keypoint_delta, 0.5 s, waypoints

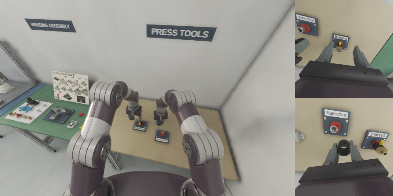R 91 738 488, 0 100 0, -100 0 -9, 35. L -88 664 472, 0 100 1, -98 0 18, 60. Base. Camera 868, 0 70 72, 100 0 0

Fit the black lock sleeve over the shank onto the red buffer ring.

R498502506491500497511500499 L498503506500500499500500499 B460490477
